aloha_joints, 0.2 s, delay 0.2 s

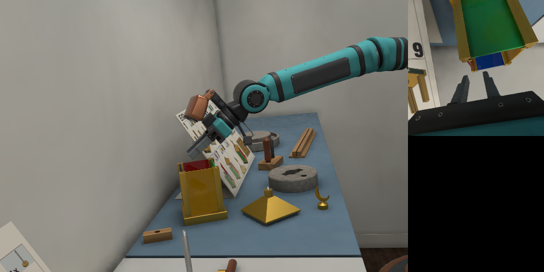R joints -45 1 98 -4 26 5, 626 553 170, 59 55 -59, -68 73 0, 32. Camera -48 1392 445, 58 -78 -21, -81 -57 -13
[-0.784, 0.023, 1.719, -0.073, 0.455, 0.083, 0.29]

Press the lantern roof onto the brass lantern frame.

[-0.811, -0.136, 1.843, 0.150, 0.483, -0.177, 0.37]
